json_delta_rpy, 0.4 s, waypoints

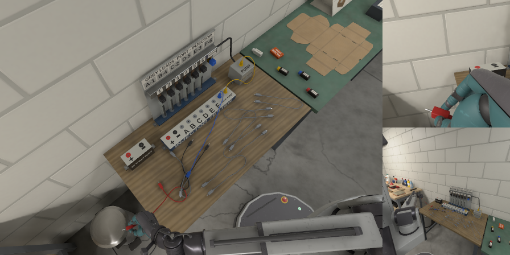R 456 696 973, 17 70 -69, 98 -19 5, 0, tips 16 38 122, 16 61 122, 7 33 70, -8 29 64, -17 31 57. Base. Camera 305 491 1949, 38 -20 -90, -50 -87 -2

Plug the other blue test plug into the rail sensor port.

{"arm": {"position": {"x": -3.9, "y": 10.6, "z": -6.7}, "rotation": {"roll": -0.4, "pitch": 0.3, "yaw": 0.5}, "thumb": {"thumb_x": 2.1, "thumb_y": 8.0, "thumb_z": -3.0}, "index": {"index_x": 1.0, "index_y": -6.8, "index_z": -2.0}, "middle": {"middle_x": 0.0, "middle_y": 0.0, "middle_z": -0.2}, "ring": {"ring_x": -0.5, "ring_y": 0.4, "ring_z": -1.6}, "little": {"little_x": 0.7, "little_y": 0.0, "little_z": 0.9}}, "base": {"forward": 0.0, "left": 0.2, "turn_left": 0.0}}
